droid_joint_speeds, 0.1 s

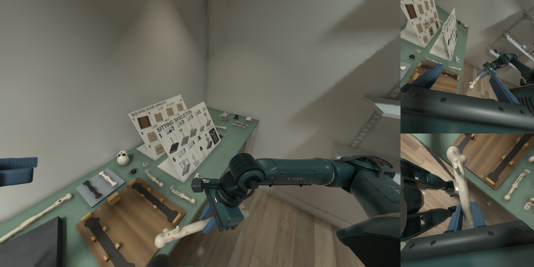R joints 60 52 -73 139 -103 74 -10, 284 -80 151, -1 43 -90, 100 4 0, 21. L joints 16 55 28 133 -68 84 11, 343 231 395, 42 -79 -45, -73 -59 35, 110. Torso joints 493. Base. Camera 115 -21 570, 81 -21 -55, -25 -97 0

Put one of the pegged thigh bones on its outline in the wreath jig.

[0.01, -0.02, 0.00, 0.00, -0.01, 0.01, 0.02, 1.00, -0.02, -0.02, 0.03, -0.01, 0.01, 0.02, -0.02, 0.00, 0.000, 0.002, -0.004, 0.00]
